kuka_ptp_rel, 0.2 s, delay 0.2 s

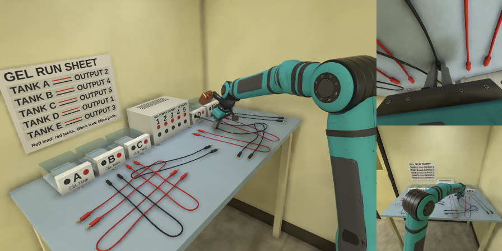R joints 43 13 96 16 47 -35, 686 -515 16, 44 -13 -89, 29 96 0, 11. Camera 259 506 505, 46 -80 -40, -88 -47 -7

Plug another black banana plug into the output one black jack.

PTP_REL {A1 -0.43, A2 -0.69, A3 -1.49, A4 -0.74, A5 1.98, A6 1.31}
GRIP(0.0)
